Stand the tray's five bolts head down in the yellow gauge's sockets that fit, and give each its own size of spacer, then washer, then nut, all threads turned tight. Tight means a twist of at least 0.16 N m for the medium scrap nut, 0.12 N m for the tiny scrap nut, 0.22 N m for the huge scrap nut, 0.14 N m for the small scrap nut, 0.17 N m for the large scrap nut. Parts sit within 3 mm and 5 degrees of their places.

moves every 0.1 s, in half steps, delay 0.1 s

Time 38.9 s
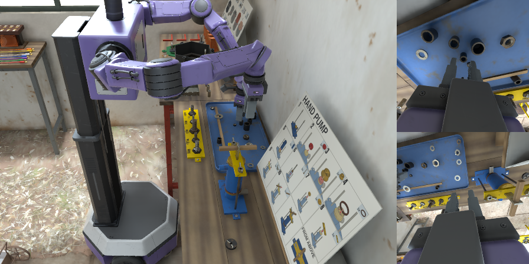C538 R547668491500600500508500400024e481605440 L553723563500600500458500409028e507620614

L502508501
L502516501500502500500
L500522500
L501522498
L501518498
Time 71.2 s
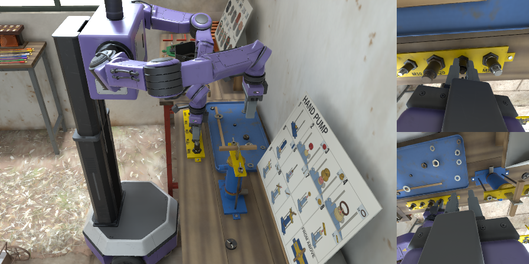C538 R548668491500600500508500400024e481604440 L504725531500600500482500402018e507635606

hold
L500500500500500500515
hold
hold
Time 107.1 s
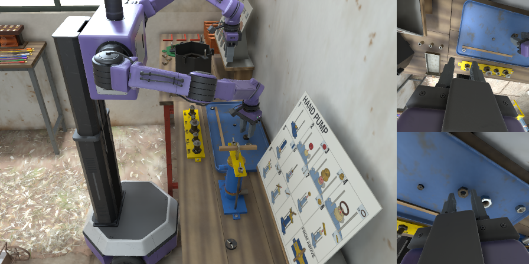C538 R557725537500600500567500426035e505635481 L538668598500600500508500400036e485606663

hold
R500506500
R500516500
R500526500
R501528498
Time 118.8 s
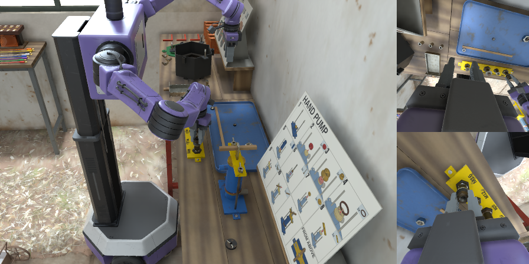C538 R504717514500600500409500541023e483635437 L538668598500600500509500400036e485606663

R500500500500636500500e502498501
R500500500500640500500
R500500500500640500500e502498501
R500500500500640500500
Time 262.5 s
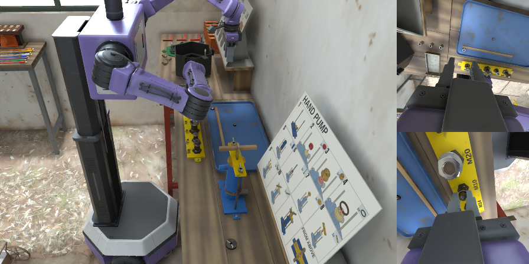C538 R500721563500600500400500504016e502651481 L538668598500600500509500400036e485606663

hold
R500500500500526500500e500502500
R500500500500572500500e501498498
R500500500501616498500e503494500
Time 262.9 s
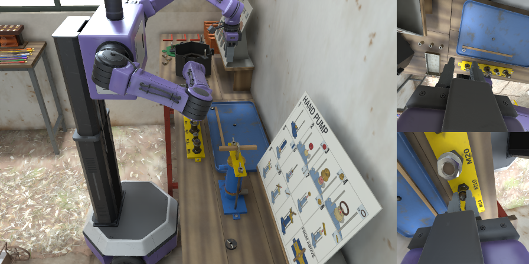C538 R500721563500600500401500511016e502651481 L538668598500600500508500400036e485606663

R500500500501640498500
R500500500501648498500e506484502
R500500500500652500500e505486504
R500500500500652500500
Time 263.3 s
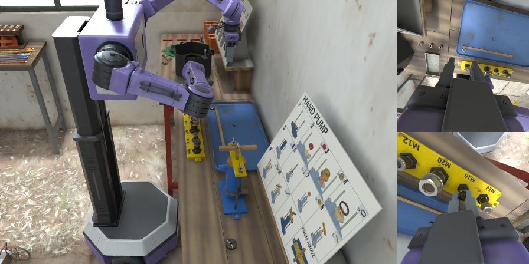C538 R500721563501600500437500577016e503649481 L538668598500600500509500400036e485606663

R500500500500652500500e505484504
R500500500501652498500e505484504
R500500500501652498500e504486501
R502500501501652498500e505486504
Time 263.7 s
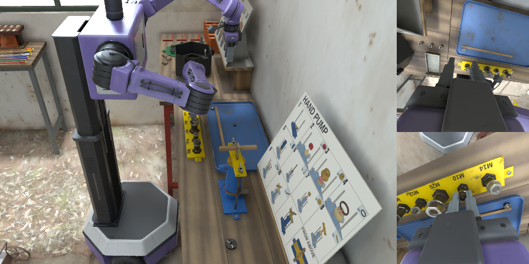C538 R500721563500600499508501600016e503646482 L538668598500600500508500400036e485606663

R502500501501652498500
R502500501501652498500e505484504
R502500501501652498500
R502500501501650498500e505482504
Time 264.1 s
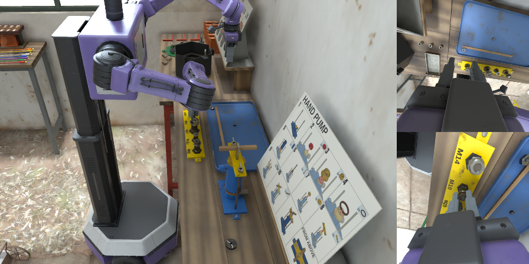C538 R500721563500600499588500548016e504643483 L538668598500600500509500400036e485606663

R502500501501650498500e505480504
R502500501501652498500
R502500501501652498500e505478504
R502500501501652498500e503484505
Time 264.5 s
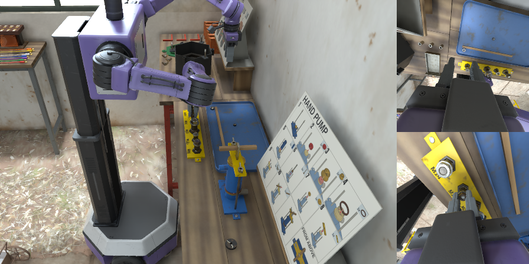C538 R500721563500600499593499464016e505640484 L538668598500600500509500400036e485606663

R503500500503652500500
R503500500503652500500e503480505
R503500500501652498500e504476508
R502500501500652500500e504476508
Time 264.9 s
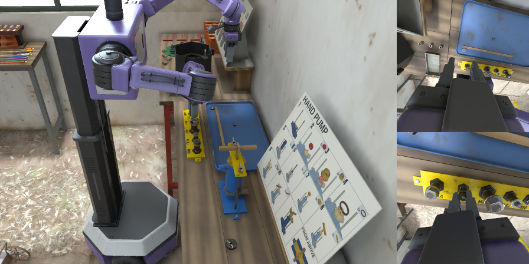C538 R500721563500600500543500410016e506636485 L538668598500600500509500400036e485606663

R502500501500652500500e504476508
R501500498501624498500
R501500498501578498500
hold
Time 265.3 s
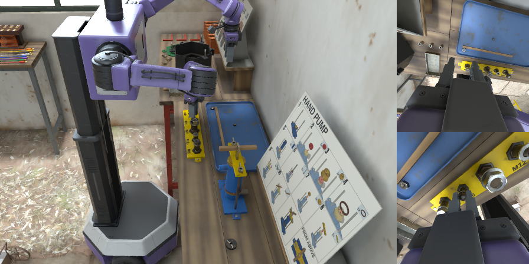C538 R500721563500600500455500411016e506633487 L538668598500600500509500400036e485607663

R500500500500512500500
hold
hold
R500500500500500500510
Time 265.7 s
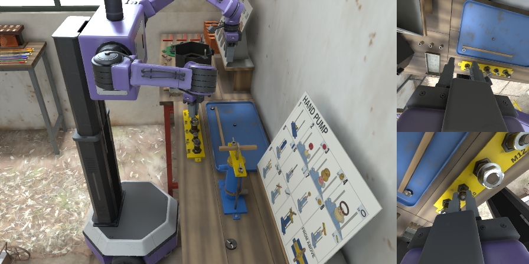C538 R500721563500600500446500416016e506632487 L538668598500600500509500400036e485607663

hold
hold
hold
R500500500500492500500
R500500500498450499500e498512499
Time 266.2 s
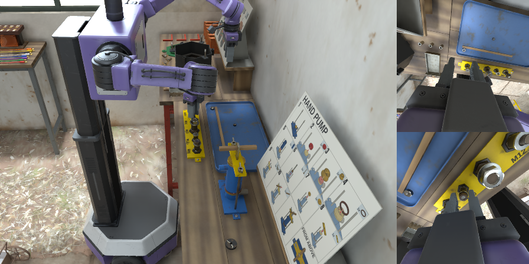C538 R500721563500600500446500416026e506632487 L538668598500600500508500400036e485607663

R500500500498404499500
R500500500500368500500e498522487
R501500498500354500500e496526489
R500500500499350502500e496528489
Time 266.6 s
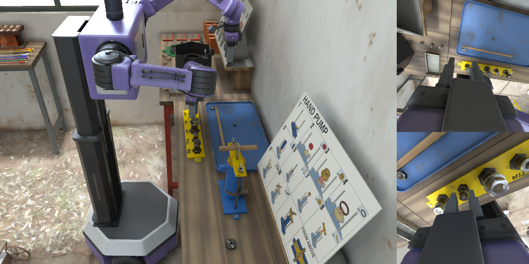C538 R500721564501600500486500401026e506633487 L538668598500600500508500400036e485606663

R500498500498350499500e496522492
R500500500498350499500e496522492
R500500500498348499500e496520492
R498500499499348502500e495522493
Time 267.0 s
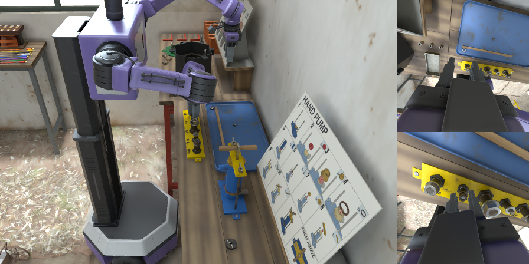C538 R500721563501600500566500425026e505638485 L538668598500600500509500400036e485606663

R498500499499348502500e495522493
R500500500500350500500
R500500500500348500500e495520493
R500500500500348500500e495520493
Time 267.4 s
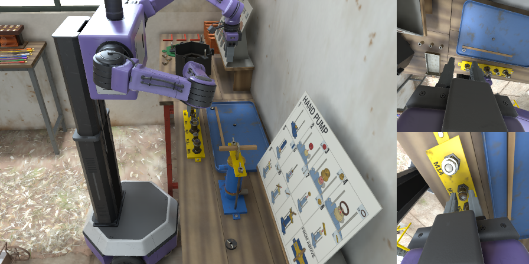C538 R500721563500600500600500503026e505641483 L538668598500600500509500400036e485606663

R500500500498348499500e494522495
R500500500498350499500e494522495
R500500500500350500500
R500500500500348500500e494520495
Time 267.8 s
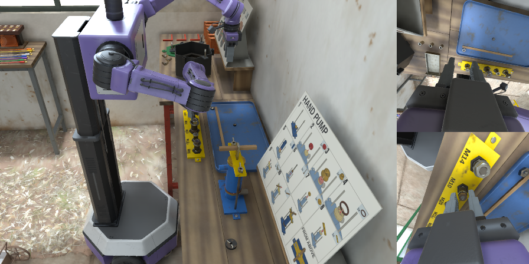C538 R500721563500600500562500578026e504645483 L538668598500600500509500400036e485606663

R501500498500348500500
R500500500500348500500e494518495
R500500500500348500500e494518495
R500500500500348500500
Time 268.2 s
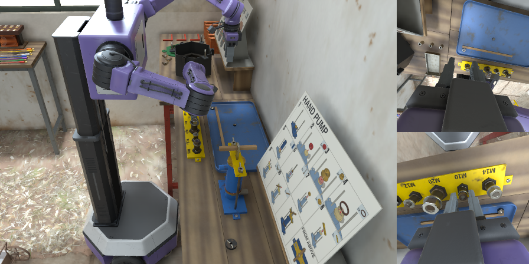C538 R500721563500600500490500600026e503647482 L538668598500600500509500400036e485606663

R498500499500348500500e494516498
R500500500500350500500e494516498
R500500500500358500500
R500500500500398500500e496512499
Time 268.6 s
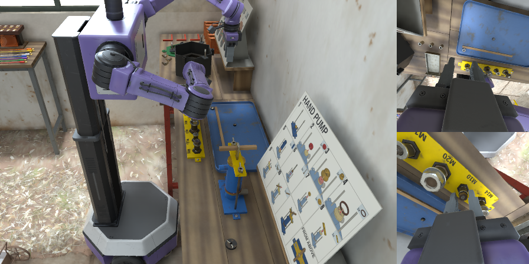C538 R500721563500600500412500547026e502650481 L538668598500600500509500400036e485606663

R500500500500444500474
hold
hold
hold
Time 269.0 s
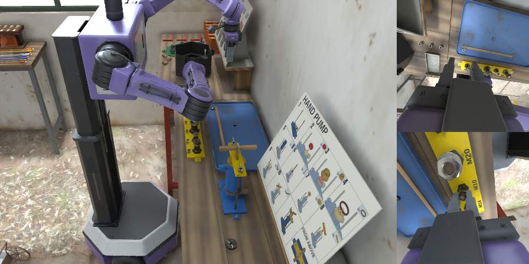C538 R500721563500600500400500504016e502651481 L538668598500600500509500400036e485606663

R500500500500508500500
R500500500500548500500e502496501
R500500500501594498500e503492503
R500500500501630498500e505488504
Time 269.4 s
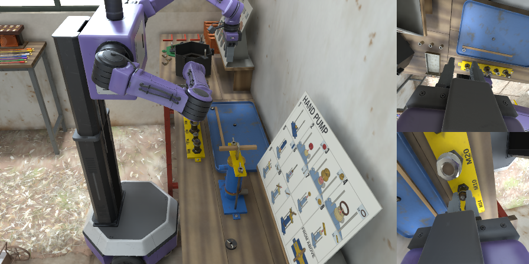C538 R500721563500600500401500511016e502651481 L538668598500600500509500400036e485606663

R500500500501646498500e506484502
R500500500500650500500e506484505
R500500500500652500500e506484505
R500500500500652500500e506484505
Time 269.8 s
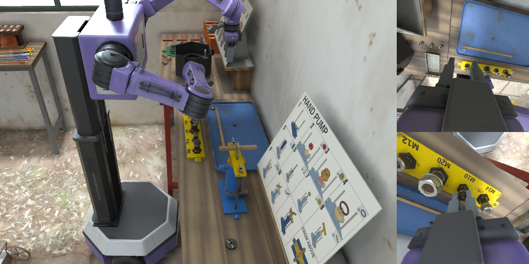C538 R500721563500600500437500578016e502649481 L538668598500600500509500400036e485606663

R500500500500652500500e505486504
R500500500501652498500
R500500500501652498500e505482504
R500500500501652498500
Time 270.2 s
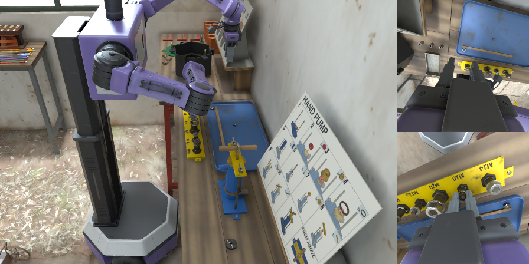C538 R500721563500600500519500598016e503646482 L538668598500600500509500400036e485606663

R502500501502652501500e505484504
R502500501502652501500e505484504
R502500501502652501500e505484504
R502500501501650498500e505482504
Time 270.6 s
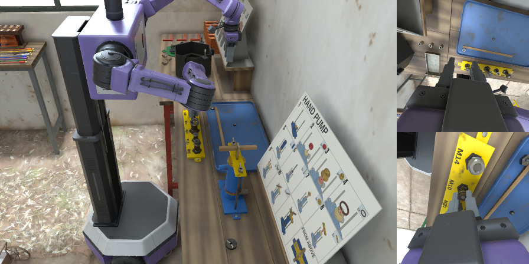C538 R500721563500600500588500548016e504643483 L538668598500600500508500400036e485606663

R502500501501650498500e505480507
R502500501501652498500e504484508
R502500501500652500500
R502500501500652500500e504482508
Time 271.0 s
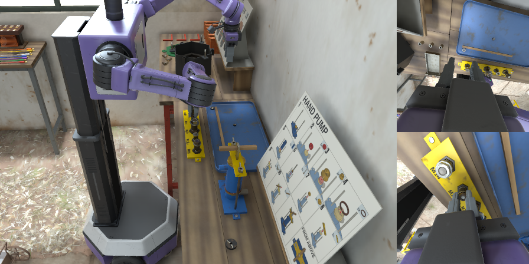C538 R500721563500600500593500464016e505640484 L538668598500600500509500400036e485606663

R502500501500652500500
R500500500501652498500e503482505
R500500500501652498500e503480505
R500500500501650498500e502484507
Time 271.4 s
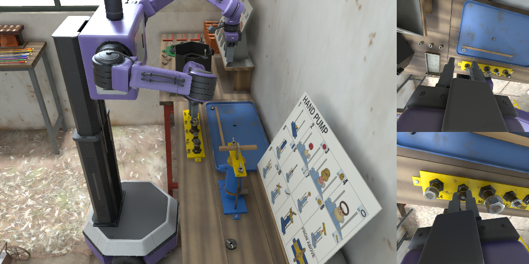C538 R500721563500600499532499405016e506636486 L538668598500600500509500400036e485606663

R502500501501642498500
R502500501501602498500
R502500501501558498500
hold
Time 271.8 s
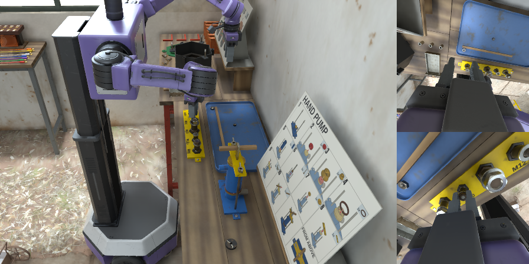C538 R500721563500600499455499411016e506633487 L538668598500600500509500400036e485606663

hold
hold
hold
R502500501500498500510
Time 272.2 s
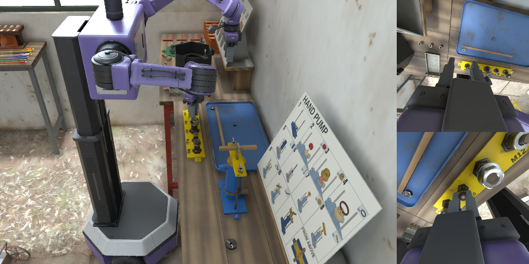C538 R500721563500600499446500416016e506632488 L538668598500600500508500400036e485606663

hold
R500500500
hold
R498500499500474500500e499512489
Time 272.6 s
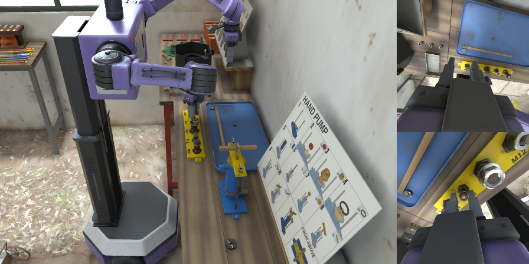C538 R500722564500600499447500415026e506632488 L538668598500600500509500400036e485606663

R498500499500428500500
R500500500500384500500e498522487
R500500500500360500500e496526489
R500500500500352500500
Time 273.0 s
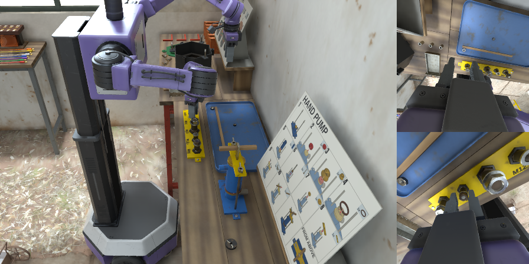C538 R500721564500600500476500403026e506634487 L538668598500600500509500400036e485606663

R500500500500350500500e496524489
R500500500500348500500e496522492
R500500500498348499500e495526493
R500500500498348499500
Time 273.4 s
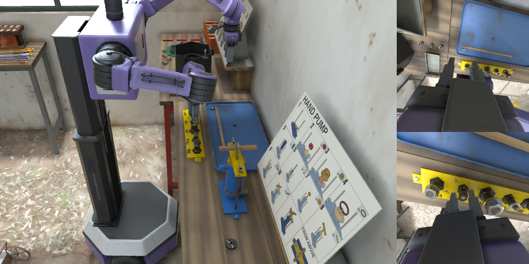C538 R500722564500600500558500418026e505638485 L538668598500600500508500400036e485606663

R498500499498348499500e495520493
R500500500500348500500e495520493
R500500500499348502500e495522493
R501500498498348499500e495520493
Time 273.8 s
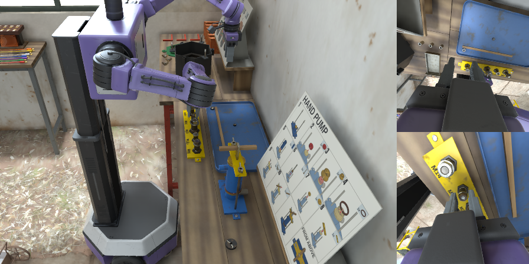C538 R500721564500600500600500492026e505641484 L538668598500600500509500400036e485606663

R500500500498350499500e495518496
R500500500498350499500e495516496
R500500500500350500500e494518495
R500500500500348500500e494518495
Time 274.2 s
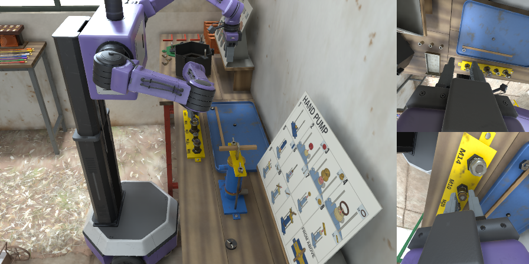C538 R500721564501600500570500571026e504644483 L538668598500600500509500400036e485606663

R500500500500348500500e494518495
R498500499498348499500e495516496
R500500500498348499500e495516496
R500500500500348500500e495516496
